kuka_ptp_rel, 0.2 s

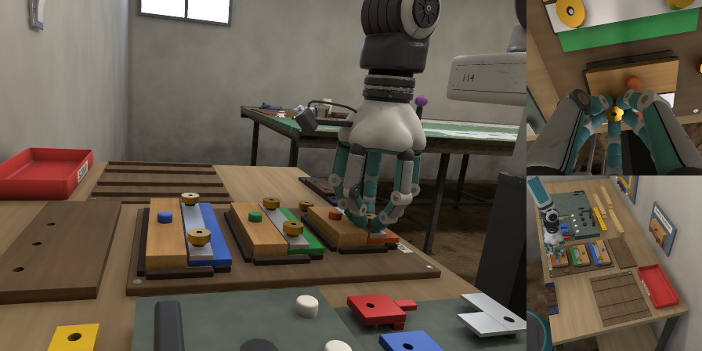R joints -16 30 134 1 16 167, 409 103 38, 0 0 -100, -88 -48 0, 19, tips 0 -17 146, 17 -5 146, 10 14 146, -11 15 146, -17 -5 146. Torso joints 782. Base. Camera 672 543 195, -24 -94 -23, -97 23 8

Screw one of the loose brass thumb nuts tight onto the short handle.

PTP_REL {A1 0.02, A2 0.12, A3 -0.15, A4 0.04, A5 0.08, A6 -0.48}
GRIP(4.7)
SET_thumb({thumb_x 0.0, thumb_y -5.3, thumb_z 2.2})
SET_index({index_x 5.4, index_y -3.2, index_z 3.3})
SET_middle({middle_x 4.6, middle_y 6.0, middle_z 3.9})
SET_ring({ring_x -4.8, ring_y 5.3, ring_z 4.0})
SET_little({little_x -7.2, little_y -0.1, little_z 3.2})
